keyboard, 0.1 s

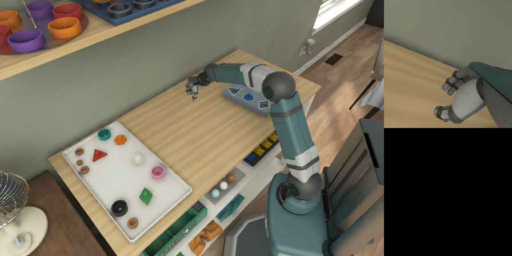R -14 812 1009, -17 99 -3, -37 -3 93, 34, tips 15 22 124, 24 71 125, 6 71 125. Base. Camera 898, -1 72 69, 100 2 0

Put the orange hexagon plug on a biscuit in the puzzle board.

> a19 s14 q1 j1 x1
